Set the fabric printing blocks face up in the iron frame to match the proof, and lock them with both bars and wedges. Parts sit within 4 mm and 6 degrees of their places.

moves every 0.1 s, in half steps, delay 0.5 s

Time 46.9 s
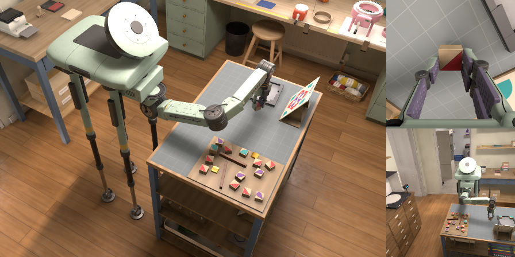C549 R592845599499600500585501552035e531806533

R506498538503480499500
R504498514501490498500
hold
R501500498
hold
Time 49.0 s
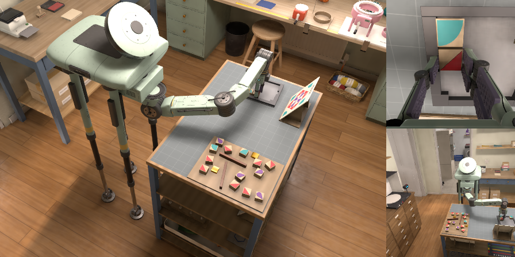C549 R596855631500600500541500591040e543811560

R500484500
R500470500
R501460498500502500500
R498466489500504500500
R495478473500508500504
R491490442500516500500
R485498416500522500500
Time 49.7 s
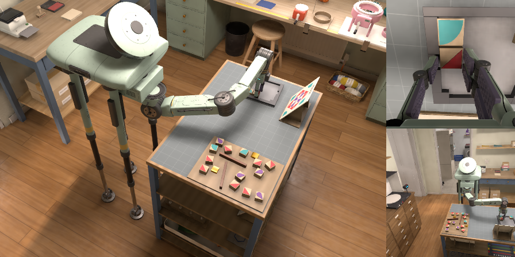C549 R596852631500600500541500591040e543810561

R482500394500526500500
R479500385501530503500
R478500376499534502500
R478500378499532502500e443488408
R478500378499532502500e433476413
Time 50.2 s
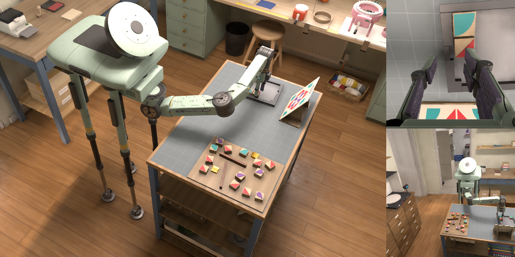C549 R595846622500600500549500587044e541807555

R479500378499532502500
R479500374499534502500
R478500376500534500500
R479500378500532500500
R479500378499532502500
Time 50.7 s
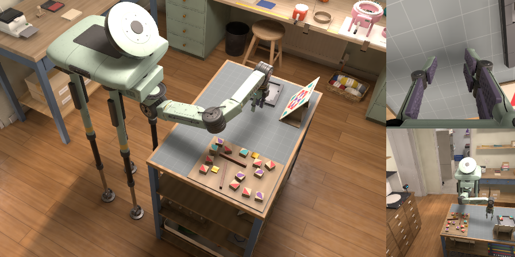C549 R588846587500600500574499567044e525804525

R478502378499532502500
R479500378499532502500
R478500376498532499500
R479500378498532499500
R479500378499532502500
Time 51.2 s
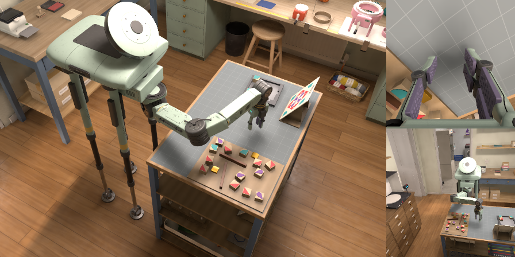C549 R582846553500600501591500541044e507805507

R478500376499532502500
R478500376498532499500
R478500376498532499500
R478500376498532499500
R477502379500532500500
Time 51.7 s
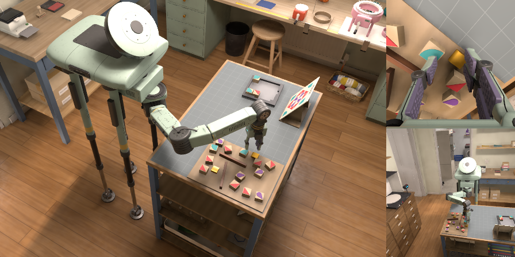C549 R576846520500600501599500512044e491806498

R480500389499530502500
R483500405497526501500
R489504435498518499500
R495508460498510499500
R498506480
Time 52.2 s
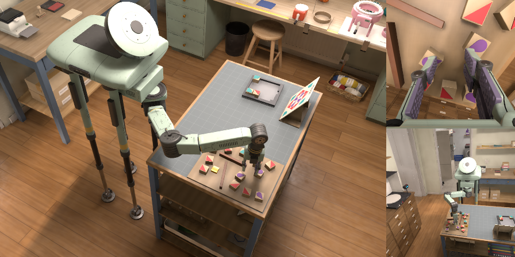C549 R570847487500600501598500482044e483807494

R499502496498502499500
hold
hold
R502510501
R502520501
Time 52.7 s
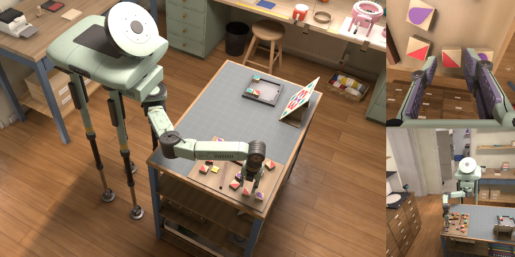C549 R567848470500600501595500468044e483807494

R499526502
R499528502
R500524500
R500516500
R500508500
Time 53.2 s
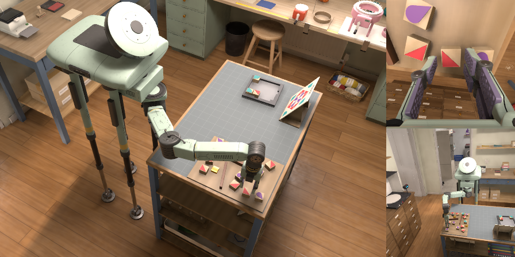C549 R567849470500600500594500467044e482808494

R500504500
hold
R500502500500498500487
R500500500
R500500500500500500500
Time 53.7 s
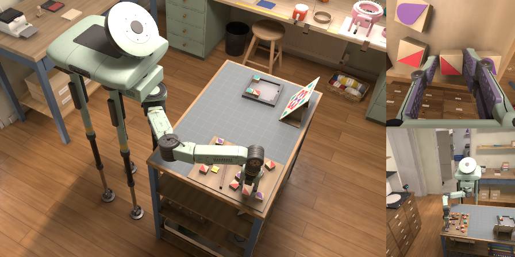C549 R567855471500600500594500467044e481811492

hold
hold
hold
hold
hold
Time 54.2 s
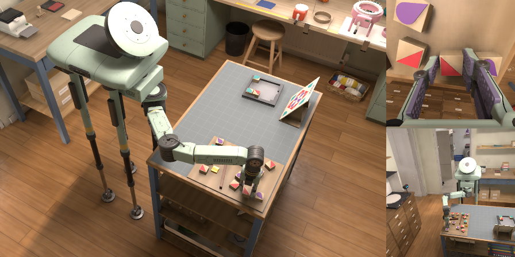C549 R567855470500600500595500468036e481811492

R504492512500504500500
R506482530500510500500
R514466556500516500500
R520456581500524500500
R523462602499530502500
R527476616502534501500
R528488618502536501500
R529496621502538501500
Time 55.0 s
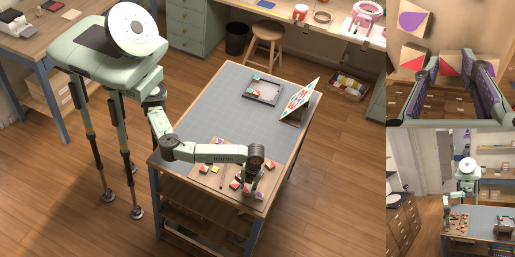C549 R568853475500600500593500463035e482809493

R528500618500536500500
R529502621500538500500
R528500618503538499500
R529498621503538499500
R529500623500536500500
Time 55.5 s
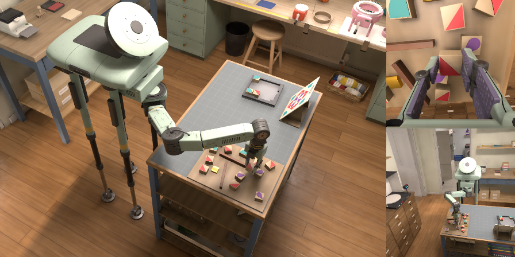C549 R575845501500600500580500439035e487803496

R528500618500536500500
R528500620502538501500
R529500623503538499500
R529500621501536498500e567510556
R529498621500536500500e567512562
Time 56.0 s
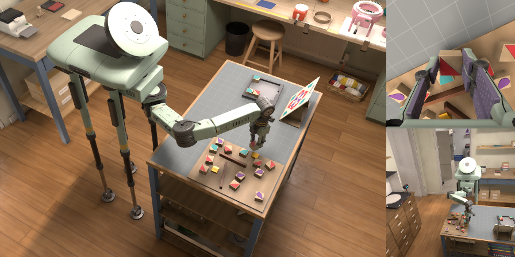C549 R583845537500600500551500414035e502797506

R528500618500538500500e560500570
R528500618501538498500e556494577
R528500618501536498500
R528500618501536498500
R529500621501536498500
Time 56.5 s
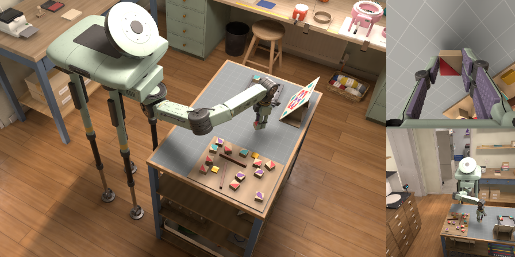C549 R590845567500600500522500403035e515796518

R528500620500536500500
R524500606500532500500
R522500593501528498500
R516500563501520498500
R508500537501512498500
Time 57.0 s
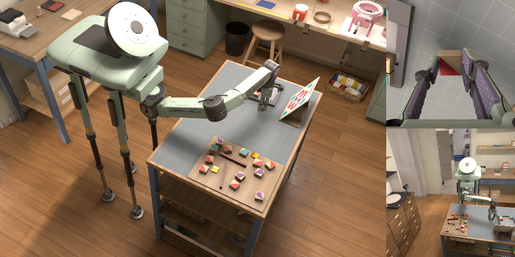C549 R599845602500600500484500401035e533796546

R505500517
hold
hold
hold
R501510498
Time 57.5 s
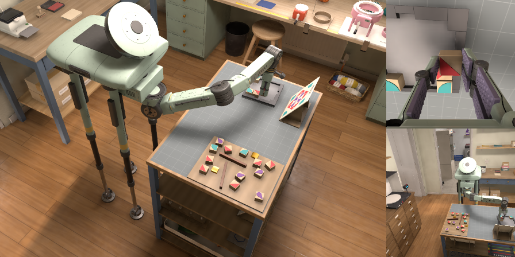C549 R605845626499600500460500408035e539797566

R501520498
R501528498
R500530500
R500530500
R500524500
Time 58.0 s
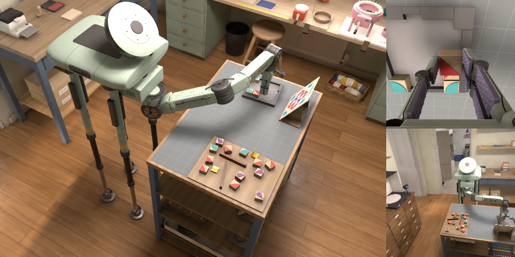C549 R605845628500600500459500409035e539797567

R498518499
R499510497500502500510
R499504497500502500504
hold
R500500500
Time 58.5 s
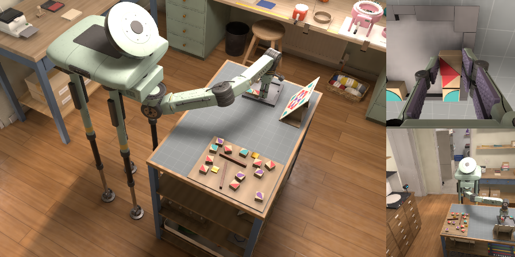C549 R605853627500600500459500409035e540801565

hold
hold
hold
hold
R500494500
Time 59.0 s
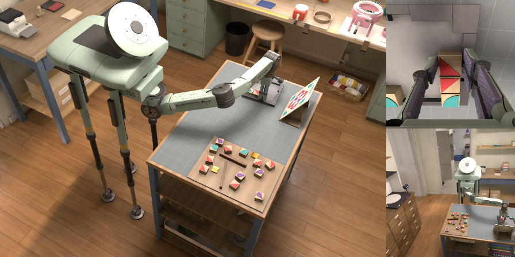C549 R605855627500600500458500409040e540801564

R500484500
R500470500
R499460497
R496466488
R490478473500500500504
R483490445
R475496421500502500500
R466500399500504500500e471502396
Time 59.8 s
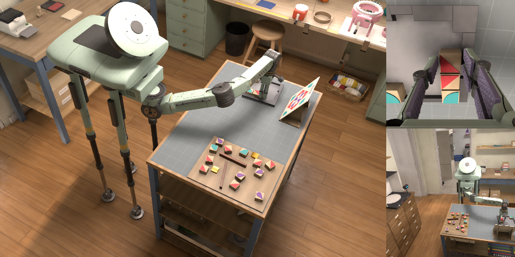C549 R605851627500600500458500409040e540799565

R460500386499504502500e463512389
R460502380501504503500e453508392
R460500384501504503500
R459500382499504502500
R460500384499504502500
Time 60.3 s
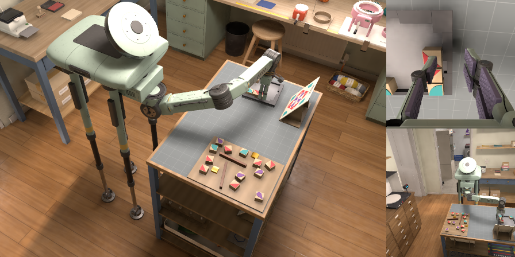C549 R601846616500600500458500409044e536795554

R460500384499504502500
R460500380499504502500
R460500380500504500500
R462500385
R462500385499504502500
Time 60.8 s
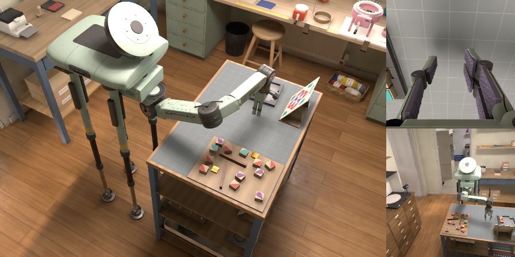C549 R590846585500600500455501411044e522796526

R460500384
R465502396499504502500e439514463
R470502411e449514471
R480504438e466510482
R488506462498502499500
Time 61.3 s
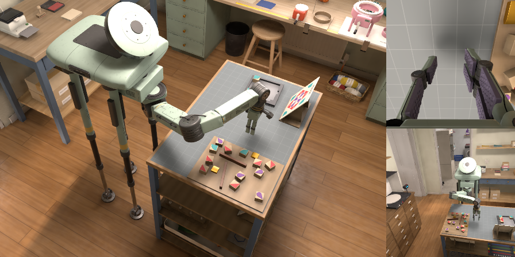C549 R578846550501600501451501413044e498797504

R493506483
hold
R500500500
hold
hold
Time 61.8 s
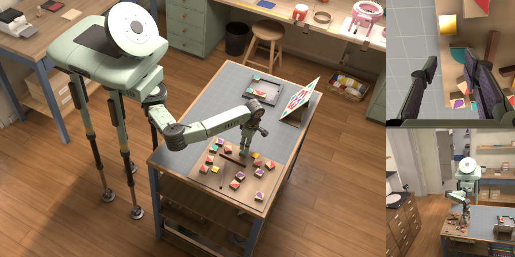C549 R570847526500600501449501414044e485800497

R502508501
R502518501499498502500
R500528500
R500528500
R500524500
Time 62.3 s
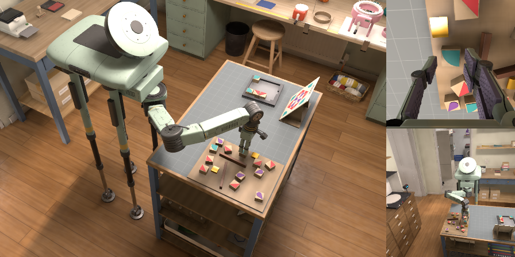C549 R570848525500600500448500414044e485800497

R500516500
R500510500
hold
hold
R500500500500500500487
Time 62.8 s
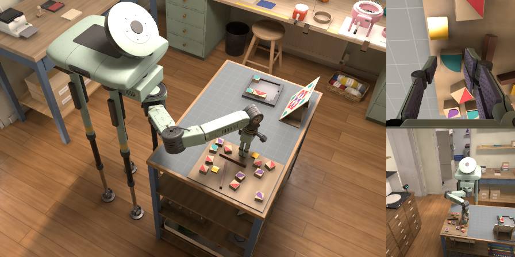C549 R570853525499600500449500414044e485802496

hold
hold
hold
hold
hold
hold
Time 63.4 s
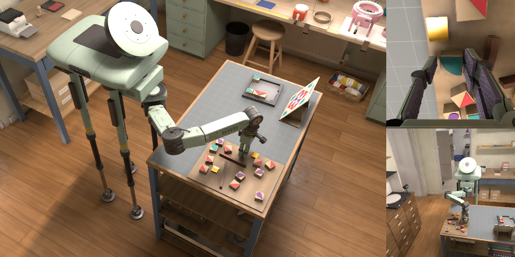C549 R570855525500600500449500414041e485803496

hold
R505492510
R512482527
R524468553500498500500
R537456577
R544462598500496500500
R548476610
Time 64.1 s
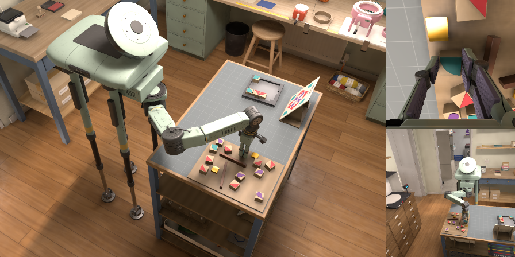C549 R570854526500600500449500414035e486803496

R551490614501496498500
R553496614501496498500
R550500611501496498500
R550500615501496498500
R551500614501496498500
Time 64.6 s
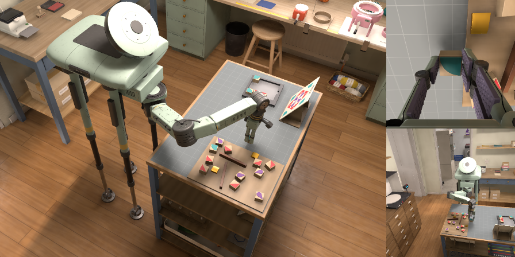C549 R580846547499600500451499413035e501797506

R551500614
R551500614501496498500
R551500614
R552502616500496500500
R552502612
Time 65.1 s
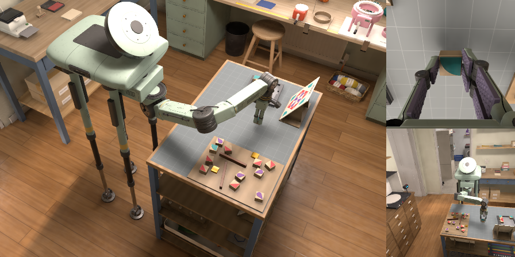C549 R594845578499600500454500411035e522796525

R547502601501496498500
R540500586
R527500561
R517500536
R510502514
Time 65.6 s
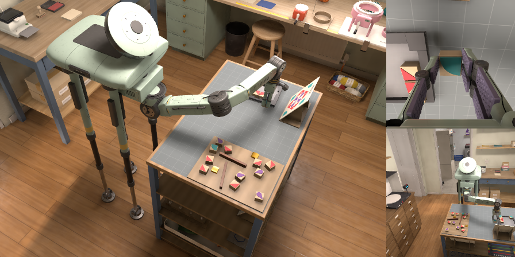C549 R608845609498600500457499410035e538799555

hold
hold
hold
R500510500500498500500
R498520499
